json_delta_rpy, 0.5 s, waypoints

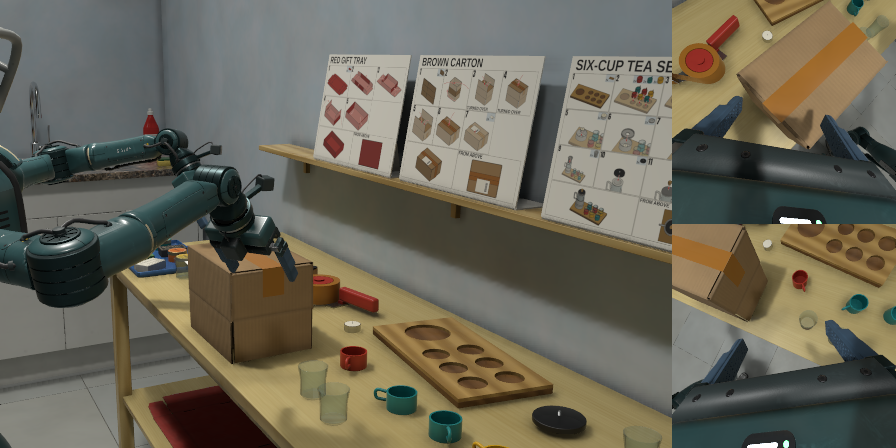R 562 -125 254, 39 47 -79, 77 -64 0, 110. L 524 342 250, 46 -38 -80, -63 -78 0, 110. Base. Camera 392 -1419 616, 22 95 -21, 97 -23 1

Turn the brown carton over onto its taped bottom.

{"right": {"position": {"x": 0.2, "y": -0.8, "z": -0.4}, "rotation": {"roll": 0.1, "pitch": 0.0, "yaw": 0.0}}, "left": {"position": {"x": 1.0, "y": -0.5, "z": 0.0}, "rotation": {"roll": 0.1, "pitch": 0.1, "yaw": 0.0}}, "base": {"forward": -46.5, "left": -3.0, "turn_left": 9.3}}
